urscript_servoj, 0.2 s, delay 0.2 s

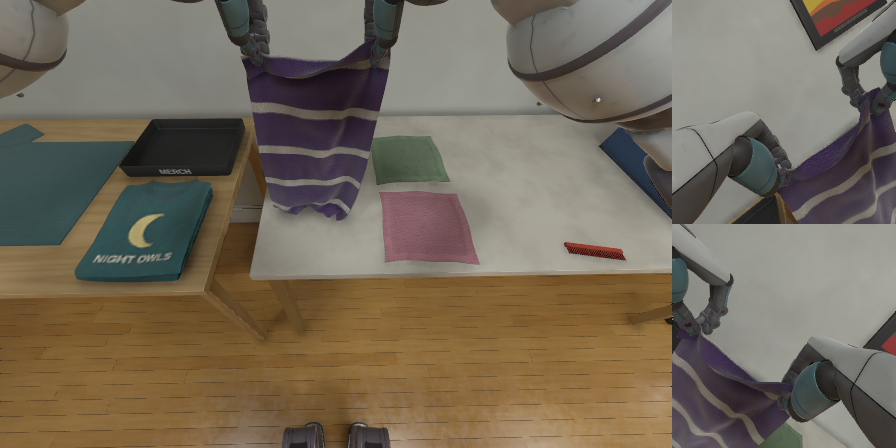R joints 99 41 -53 129 44 -94 60, 674 -66 450, 35 7 -93, 92 16 36, 0, tips 19 52 151, 26 68 154, 6 67 153. L joints 111 55 -65 131 50 -81 63, 673 133 455, 36 -7 -93, -92 15 -37, 0, tips 19 -51 152, 28 -70 155, 5 -66 154. Torso joints 473. Base. Head 0 54. Camera 192 0 624, 58 0 -81, 0 -100 0
servoj([1.7342, 0.7221, -0.9258, 2.2513, 0.7594, -1.6336, 1.0439]) # right
rq_move(255) # right
set_thumb([0.019, 0.052, 0.151]) # right
set_index([0.026, 0.068, 0.154]) # right
set_middle([0.006, 0.067, 0.153]) # right
servoj([1.9298, 0.9643, -1.1408, 2.2798, 0.8786, -1.4155, 1.1056]) # left
rq_move(255) # left
set_thumb([0.019, -0.051, 0.152]) # left
set_index([0.028, -0.070, 0.155]) # left
set_middle([0.005, -0.066, 0.154]) # left
set_torso([0.473])
set_base([0.000, 0.000, 0.0000])
set_head([0.0007, 0.9498])

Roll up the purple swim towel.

servoj([1.7818, 0.7119, -0.8906, 2.2389, 0.7641, -1.6417, 1.0228]) # right
set_thumb([0.026, 0.083, 0.137]) # right
set_index([0.029, 0.047, 0.144]) # right
set_middle([0.006, 0.057, 0.149]) # right
servoj([1.9845, 0.9541, -1.1164, 2.2673, 0.8878, -1.4231, 1.0962]) # left
set_thumb([0.026, -0.085, 0.136]) # left
set_index([0.029, -0.044, 0.143]) # left
set_middle([0.006, -0.056, 0.148]) # left
set_base([0.000, 0.000, -0.0003])
set_head([0.0007, 0.9524])
